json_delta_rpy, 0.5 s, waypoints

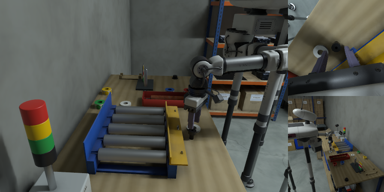R 540 352 78, 0 0 -100, 63 77 -1, 47. Base. Camera 773 1018 500, -5 -91 -42, -100 5 1

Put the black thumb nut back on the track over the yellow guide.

{"arm": {"position": {"x": 1.1, "y": -0.1, "z": -51.5}, "rotation": {"roll": -0.1, "pitch": 0.0, "yaw": 9.5}, "grip": 0.34}, "base": {"forward": -0.1, "left": -0.1, "turn_left": 0.0}}
